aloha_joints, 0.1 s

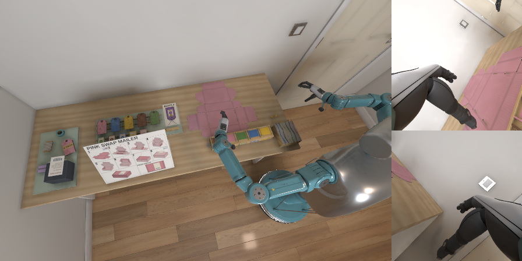R joints 95 44 -87 122 20 -67 79, 600 -109 138, 49 11 -87, 84 19 50, 96, tips 15 -12 123, 21 106 124, 4 106 125. L joints -18 85 33 84 138 -39 -71, 556 528 158, 54 -10 -83, -70 50 -51, 96, tips 15 12 123, 21 -106 124, 4 -106 125. Torso joints 208. Base. Camera 136 857 1151, 38 -15 -91, -32 -95 2
[-0.308, 1.484, 0.569, 1.468, 2.414, -0.683, -1.235, 1.00, 0.015, 0.012, 0.123, 0.021, -0.106, 0.124, 0.004, -0.106, 0.125, 1.660, 0.773, -1.523, 2.128, 0.342, -1.171, 1.373, 1.00, 0.015, -0.012, 0.123, 0.021, 0.106, 0.124, 0.004, 0.106, 0.125, 0.208, 0.000, 0.000, 0.000]

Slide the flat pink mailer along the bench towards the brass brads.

[0.162, 1.381, 0.213, 1.422, 2.227, -0.809, -1.177, 1.00, 0.015, 0.012, 0.123, 0.021, -0.106, 0.124, 0.004, -0.106, 0.125, 1.653, 0.772, -1.526, 2.124, 0.337, -1.166, 1.375, 1.00, 0.015, -0.012, 0.123, 0.021, 0.106, 0.124, 0.004, 0.106, 0.125, 0.209, 0.000, 0.000, 0.000]
